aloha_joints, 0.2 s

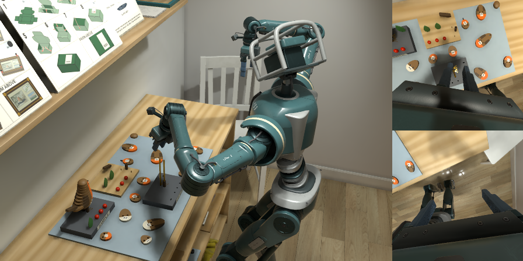R joints 4 122 30 120 -45 98 -139, 287 -302 1187, 0 0 -100, 0 -100 0, 110. L joints 104 78 -86 128 -91 80 32, 417 282 1067, 42 -14 -90, -32 -95 0, 25. Torso joints 388. Base. Camera -300 1431 1979, 37 -76 -53, -89 -45 2
[1.820, 1.354, -1.502, 2.225, -1.582, 1.399, 0.564, 0.23, 0.062, 2.133, 0.523, 2.095, -0.787, 1.716, -2.419, 1.00, 0.388, 0.000, 0.000, 0.000]

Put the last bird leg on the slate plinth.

[1.808, 1.255, -1.565, 2.000, -1.473, 1.298, 0.139, 0.23, 0.062, 2.133, 0.522, 2.096, -0.787, 1.715, -2.419, 1.00, 0.389, 0.000, 0.000, 0.000]
